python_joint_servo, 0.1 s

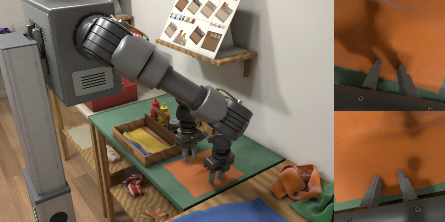R joints 50 32 -88 75 -54 -19 32, 463 -231 15, 0 16 -99, 100 1 0, 34. L joints 59 -14 -116 43 -52 -6 -118, 468 -51 14, 0 -9 -100, -100 -2 0, 33. Torso joints 921. Base. Camera -250 -1052 842, 47 77 -44, 85 -53 -3
right.servo_j([0.866, 0.553, -1.543, 1.301, -0.941, -0.324, 0.563])
right.gripper.move(0.034)
left.servo_j([1.030, -0.245, -2.029, 0.746, -0.907, -0.102, -2.064])
left.gripper.move(0.033)
torso.move(0.921)
base.move(0.000, 0.000, 0.000)

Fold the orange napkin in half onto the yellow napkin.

right.servo_j([0.865, 0.551, -1.545, 1.293, -0.938, -0.319, 0.554])
right.gripper.move(0.027)
left.servo_j([1.025, -0.247, -2.033, 0.733, -0.903, -0.095, -2.070])
left.gripper.move(0.027)
